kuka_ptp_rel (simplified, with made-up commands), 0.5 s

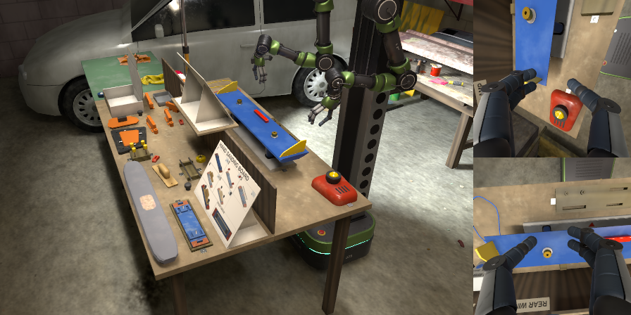R joints 26 -15 127 -33 -94 -126, 322 -399 254, -3 5 -100, -3 100 5, 48, tips 0 -33 145, 12 32 147, -12 32 146. L joints -11 -34 136 12 -111 12, 286 151 230, 48 -15 -86, -88 -5 -48, 48, tips 0 33 146, 12 -32 147, -12 -32 147. Torso joints 837. Base. Camera 1328 1589 1154, -33 -77 -54, -92 40 -1

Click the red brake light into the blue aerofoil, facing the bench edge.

END
